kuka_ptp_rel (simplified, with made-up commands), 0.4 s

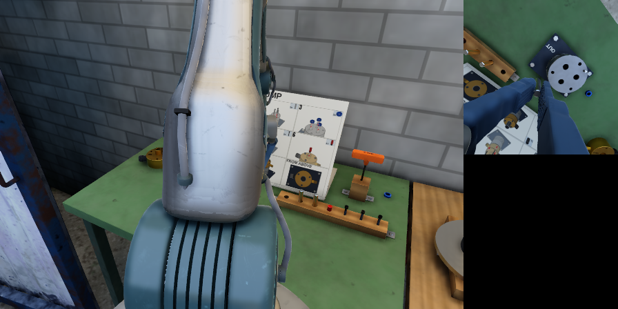R joints -17 32 114 0 34 -6, 502 143 144, 0 0 -100, -39 92 0, 10. Torso joints 253. Base. Camera -131 -104 601, 77 37 -52, 43 -90 -2

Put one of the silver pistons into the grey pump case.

PTP_REL {A1 -8.05, A2 -0.92, A3 3.87, A4 0.50, A5 -3.17, A6 27.19}
GRIP(0.0)
